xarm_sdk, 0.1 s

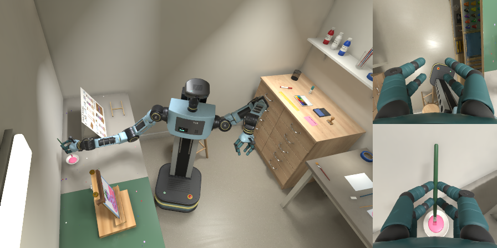R 297 -841 161, -9 -90 -42, -100 9 2, 1, tips 19 -7 131, 19 10 131, -19 9 130, -19 -8 130. L 340 335 455, 31 0 -95, 26 -96 9, 36, tips 19 26 131, 19 -26 131, -19 -26 131, -19 26 131. Base. Camera 1331 -37 1589, -71 1 -70, -11 99 12
right.set_servo_cartesian([297.5, -840.6, 161.3, 176.8, -65.1, -92.1])
right.set_gripper_position(5)
right.move_thumb(19.3, -7.0, 131.3)
right.move_index(18.6, 9.9, 130.5)
right.move_middle(-18.6, 9.4, 130.3)
right.move_ring(-18.6, -8.1, 130.2)
left.set_servo_cartesian([340.1, 335.0, 455.4, 174.8, -17.2, 16.4])
left.set_gripper_position(271)
left.move_thumb(18.7, 26.1, 130.8)
left.move_index(18.6, -25.7, 130.5)
left.move_middle(-18.6, -25.7, 131.5)
left.move_ring(-18.6, 25.6, 131.3)
base.move(0.0, 0.0, 0.0)

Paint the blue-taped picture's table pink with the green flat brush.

right.set_servo_cartesian([292.5, -849.9, 159.0, 177.2, -65.2, -92.3])
right.set_gripper_position(0)
right.move_thumb(18.9, 17.9, 116.6)
right.move_index(18.6, -30.0, 98.5)
right.move_middle(-18.6, -28.9, 101.0)
right.move_ring(-18.6, 28.4, 101.4)
left.set_servo_cartesian([340.1, 335.3, 455.4, 174.8, -17.2, 16.4])
left.set_gripper_position(276)
left.move_thumb(18.7, 26.3, 130.7)
left.move_index(18.6, -26.8, 130.5)
left.move_middle(-18.6, -25.6, 131.5)
